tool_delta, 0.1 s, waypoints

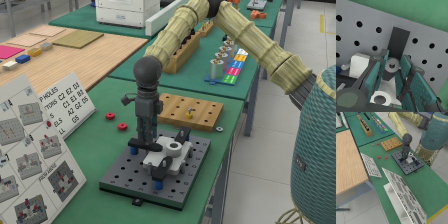R -47 696 1106, 1 100 0, 33 0 94, 24. Base. Camera 815, 1 48 88, 100 -3 0

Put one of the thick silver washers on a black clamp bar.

R500499510500500500495 B500500500
